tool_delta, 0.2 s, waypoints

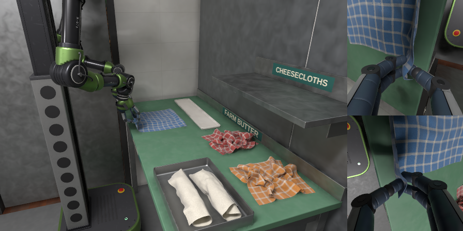R -210 526 1186, 44 88 15, 84 -47 28, 0, tips 0 -11 141, 12 1 145, -12 0 145. L -292 525 1422, 45 88 14, -84 47 -28, 0, tips 0 6 145, 12 -6 147, -12 -6 147. Base. Camera 1393, 0 39 92, 100 1 0

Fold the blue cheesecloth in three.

R498530498509500500500t500511495i500488493m500488493 L500472499490500500500t500488494i500510495m500510495 B500500500
